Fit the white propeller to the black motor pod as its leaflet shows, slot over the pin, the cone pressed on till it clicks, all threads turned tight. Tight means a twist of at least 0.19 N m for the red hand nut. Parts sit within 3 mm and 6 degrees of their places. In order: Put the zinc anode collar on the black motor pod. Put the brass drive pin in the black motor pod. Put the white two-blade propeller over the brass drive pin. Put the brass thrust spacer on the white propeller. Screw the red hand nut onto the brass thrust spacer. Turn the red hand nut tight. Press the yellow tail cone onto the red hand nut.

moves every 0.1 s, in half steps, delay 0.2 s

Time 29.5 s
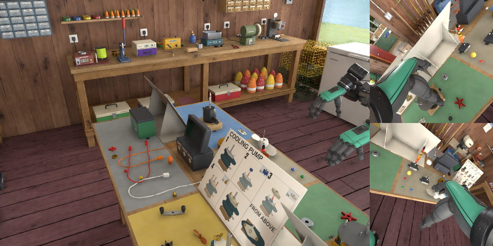C528 R661648537500600500400500492096t515488623i521606624m504606625r487607622l472604602e724643602 L637645449500600500600500509096t515512623i521394624m504394625r487393622l472396602e701629382

hold
Rm500498500
Ri498500500m500481499r500489501l500498501
Ri496500500m500456485r500458494l502476507
Ri495500500m502446462r502437467l506446496
Rm502461457r503451448l507440468
Ri498500500m502484471l505464455
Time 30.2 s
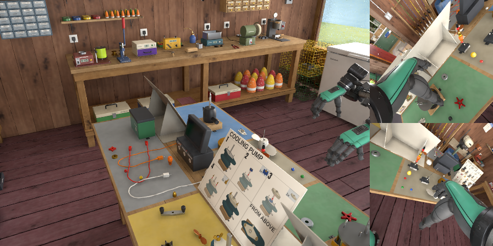C528 R661648537500600500400500492091t515488623i519605624m504582622r487588622l472596606e724643602 L637645449500600500600500509096t515512623i521394624m504394625r487393622l472396602e701629382

Rl501491466
Rm500499494l500501485
Rm500500495r500501495
Rl500500497 Lm500502500
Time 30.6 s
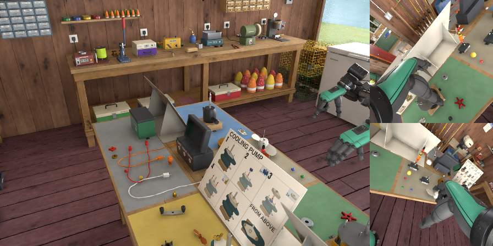C528 R661648537500600500400500492072t515488623i515605624m506543579r490539571l479538563e724643602 L637645449500600500600500509096t515512623i521394624m504394625r487393622l472396602e701629382

Li498500500m500519499r500511501l500502501
Li496500500m500544485r500542494l502524507
Li495500500m501554462r502563467l506554496
Lm502539457r503549448l507560468
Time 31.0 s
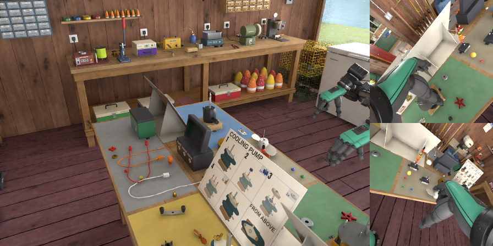C528 R661648537500600500400500492072t515488623i515606624m506544574r490540566l478539559e724643602 L637645449500600500600500509096t515512623i520394624m504408625r487402622l472398604e701629382

Li498500500m502516471r502521458l504536455
Lm501503489l501509466
Lm500501494l500500487
Li500501500m500500495r500499495l501499494
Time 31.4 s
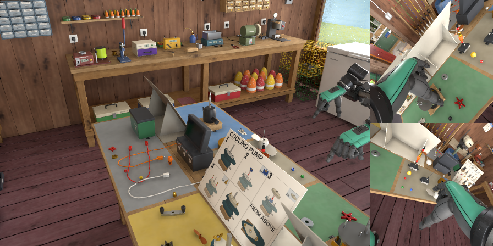C528 R661648537500600500400500492072t515488623i515606624m506544574r490540566l478539559e724643602 L637645449500600500600500509071t515512623i516396624m506456581r490461574l479462576e701629382

L496512498502496502500t500494502i500506502r500499496
L488532495506490503500t500489501i500511501
L477560492512484505500t500489501i500515498
L469580489519478506500t500490499i500511495
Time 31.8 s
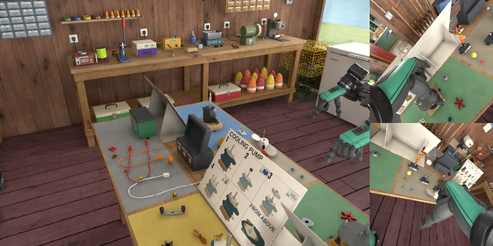C528 R661648537500600500400500492072t515488623i515606624m506544574r490540566l478539559e724643602 L637647449499600501599501510067t515509624i515398625m506456574r490460566l479461560e701630382

L463594487521472506500t500491495i500510488
L461598487521470508500t500489489i501510485e511550483
L461600487523470508500t501489484i500504493e511548487
L463602487523470510500t499496491i500502495e511550489
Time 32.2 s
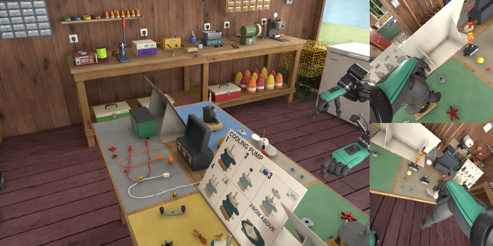C528 R661648537500600500400500492072t515488623i515606624m506544574r490540566l478539559e724643602 L630663447494599513596503527042t516494622i515417616m506456574r490460566l479461559e702638379

L465602487521470510500t500498495i500500498
L465602487521470508500t499497502i500505497m500500499r500500499l500500499
L467594489521472508500t500498497i500500499m500501500r500499500l500500501
L471586490519476508500t500497500i501503500m500500499r500500499l500500499
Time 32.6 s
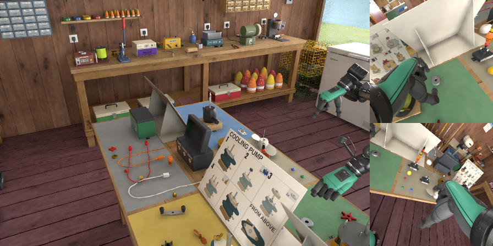C528 R661648537500600500400500492072t515488623i515606624m506544574r490540566l478539559e724643602 L622684445484595525588503547032t516486610i516421608m506456574r490460566l479461559e704649377

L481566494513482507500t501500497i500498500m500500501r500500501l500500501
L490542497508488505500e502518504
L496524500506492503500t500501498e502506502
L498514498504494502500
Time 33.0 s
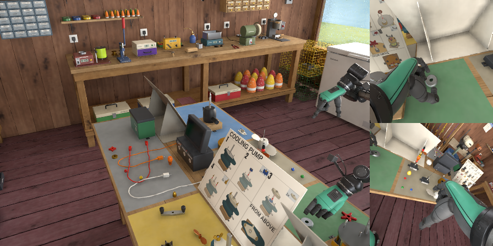C528 R661648537500600500400500492072t515488623i515606624m506544574r490540566l478539559e724643602 L616700444475591533580501560029t516483608i516423608m506457574r490460566l479461560e705658378

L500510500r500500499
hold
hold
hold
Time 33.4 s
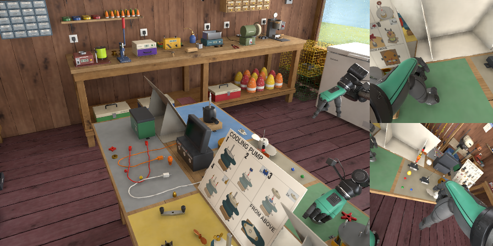C528 R661648537500600500400500492072t515488623i515606624m506544574r490540566l478539559e724643602 L616703444473590534578500562030t516484607i516421608m506457575r490460566l479461560e705659379

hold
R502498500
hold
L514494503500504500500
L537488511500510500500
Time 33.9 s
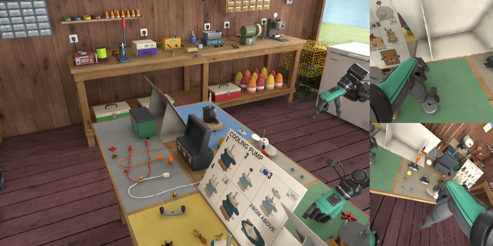C528 R661648537500600500400500492072t515488623i515606624m506544574r490540566l478539559e724643602 L616703444473590534578500562030t516484607i516421608m506457575r490460566l479461560e705660379

L562484519500518500500
L576486525500524500500
L566496522500522500500
L541508514500516500500
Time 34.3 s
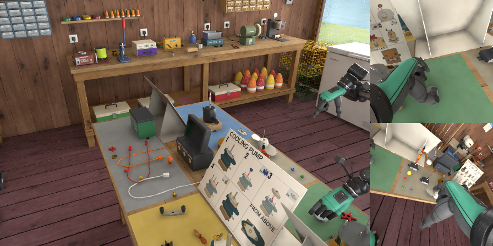C528 R661648537500600500400500492072t515488623i515606624m506544574r490540566l478539559e724643602 L622701446475590536582500557030t516484607i516421608m506456575r490460566l479461560e708659375

L521514508502510498500
L510514503502506498500
L504508502
Le498494498
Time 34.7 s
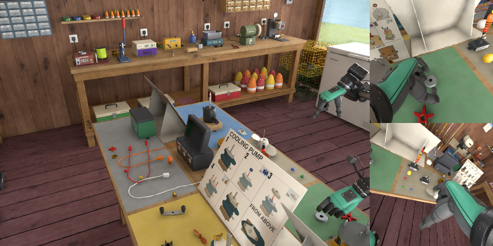C528 R661648537500600500400500492072t515488623i515606624m506544574r490540566l478539559e724643602 L632702449480590539589500547030t516484607i516421608m506456575r490460566l479461560e712660371

hold
L500498500
hold
hold
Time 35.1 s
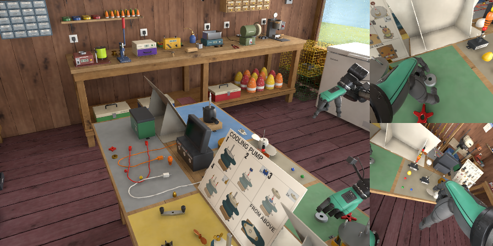C528 R661648537500600500400500492072t515488623i515606624m506544574r490540566l478539559e724643602 L633703449480590539589500546030t516484607i516421608m506456575r490460566l479461560e712659371

L494512495
L485526489
L481538486
L485540489
L491532493
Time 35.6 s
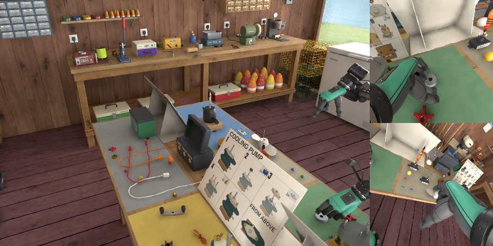C528 R661648537500600500400500492072t515488623i515606624m506544574r490540566l478539559e724643602 L631705448480590539589499546030t516484607i516421608m506456575r490460566l479461560e712660371

L498522498
L500510500
L500508500
hold
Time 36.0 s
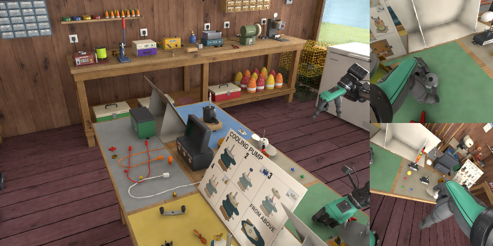C528 R661648537500600500400500492072t515488623i515606624m506544574r490540566l478539559e724643602 L629712447481590539589499546030t516484607i516421608m506456575r490460566l479461560e713663372

hold
hold
Lt501495500i501505500
hold
Li500502500
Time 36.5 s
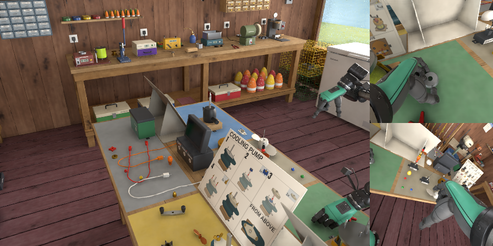C528 R661648537500600500400500492072t515488623i515606624m506544574r490540566l478539559e724643602 L629713447480590539589500546030t516484607i516421608m506456575r490460566l479461560e713663372

Lt500499499i500502499m500500499l500500499
Lt500495498i501507497m500500497r500499498l500500498
Lt500490497i501511496r500500497l501500497
Lt500491498i501509497m500500497r500500497
Lt500490497i501511497m500500497r500500497l501499497
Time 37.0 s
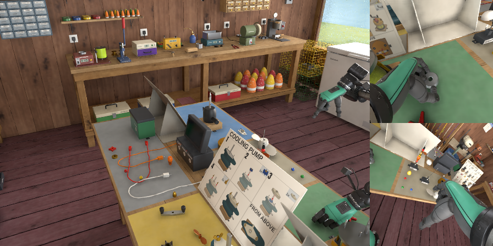C528 R661648537500600500400500492072t515488623i515606624m506544574r490540566l478539559e724643602 L629713447480590539589500546026t517481606i517425607m506456573r490460565l478461559e713663372

Lt500489497i502512497m500500497r500500497
Lt500488497m500500497r500500497l500500498
Lm500500497r500500497l500500498
hold
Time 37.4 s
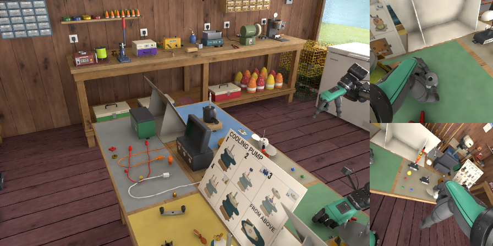C528 R661648537500600500400500492072t515488623i515606624m506544574r490540566l478539559e724643602 L629713447480590539589500546025t517481607i516425607m506456569r490460561l479460555e713663372

Lm500500497r500499498l500499498
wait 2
L500476500m500499498r500499498l500499498
L500450500
L494416499e494464495
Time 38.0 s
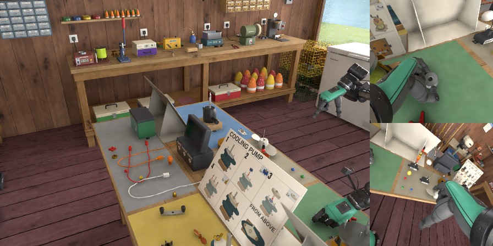C528 R661648537500600500400500492072t515488623i515606624m506544574r490540566l478539559e724643602 L629713447480590539589500546025t516481607i517425608m506456565r490459558l478459552e713663372

L492400495498502500500r499498499e491454493
L485386491498506500500e491452493
L483390487500510500500e494456495
L475386484500520500500
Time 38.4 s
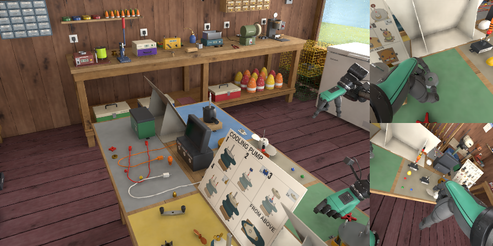C528 R661648537500600500400500492072t515488623i515606624m506544574r490540566l478539559e724643602 L628699446480590539589500546026t516481607i517425608m506455563r490458556l478458551e712657371

L472388482500528500500
L472388482500532500500
L470392483500532500500
L470400483500530502500
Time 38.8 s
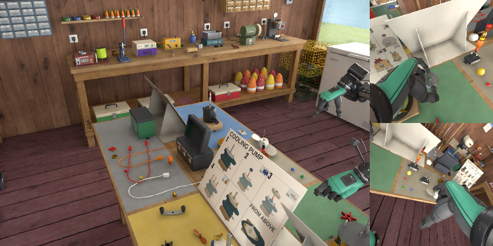C528 R661648537500600500400500492072t515488623i515606624m506544574r490540566l478539559e724643602 L624679444484590540593500537026t516481607i517425608m506455563r490457555l478458551e711649370

L475412484500526502500e485466513
L481432488500520500500e487472513
L487450491500514500500e489480511
L494476497500508500500e493492507
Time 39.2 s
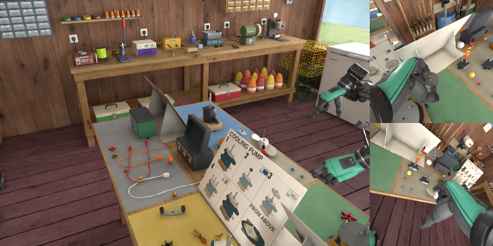C528 R661648537500600500400500492072t515488623i515606624m506544574r490540566l478539559e724643602 L619656440494590543599500514026t516481607i517425608m506455563r490457555l478458551e708642372

hold
hold
hold
hold
